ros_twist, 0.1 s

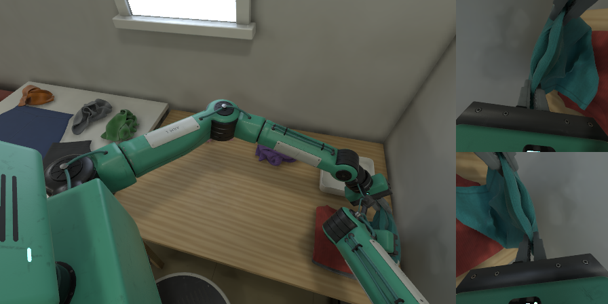R 707 -179 177, 63 -42 -65, 36 -58 73, 7. L 798 -92 179, 42 -63 -65, -58 36 -73, 8. Base. Camera 258 -172 871, 27 58 -77, 88 -47 -5

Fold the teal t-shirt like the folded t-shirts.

right_twist: {linear: {x: -0.052, y: 0.050, z: -0.026}, angular: {x: 0.00, y: 0.00, z: 0.00}}
right_gripper: {position: 0.006}
left_twist: {linear: {x: -0.053, y: 0.044, z: -0.019}, angular: {x: 0.00, y: 0.00, z: 0.00}}
left_gripper: {position: 0.005}
cmd_vel: {linear: {x: 0.000, y: 0.000}, angular: {z: 0.00}}
